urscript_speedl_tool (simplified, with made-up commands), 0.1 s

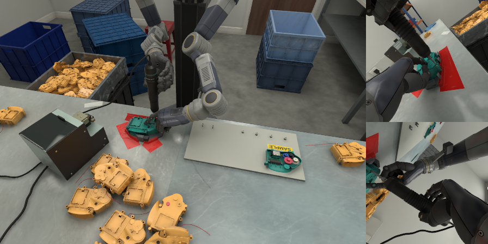R -97 424 592, -38 4 -92, 92 6 -38, 36, tips 16 23 124, 21 73 125, 4 73 125, -12 72 122, -28 72 109. L -77 592 545, -37 93 1, 93 37 -4, 0, tips 32 -78 95, 29 -110 122, 5 -40 64, -10 -37 59, -22 -37 54. Base. Camera 611, 0 71 70, 100 0 0

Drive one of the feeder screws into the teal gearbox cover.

right: speedl(in_tool([0.000, 0.000, 0.000, 0.00, 0.00, 0.00]), a=5)
right: rq_move(209)
right: set_thumb([0.000, 0.010, -0.011])
right: set_index([0.001, -0.012, -0.001])
right: set_middle([0.000, 0.000, 0.000])
right: set_ring([0.000, 0.000, 0.000])
right: set_little([0.000, 0.000, 0.000])
left: speedl(in_tool([0.000, 0.000, 0.000, 0.00, 0.00, 0.00]), a=5)
left: rq_move(255)
left: set_thumb([0.000, 0.000, 0.000])
left: set_index([-0.003, 0.000, -0.010])
left: set_middle([0.000, 0.000, 0.000])
left: set_ring([0.000, 0.000, 0.000])
left: set_little([0.000, 0.000, 0.000])
set_base([0.000, 0.000, 0.00])
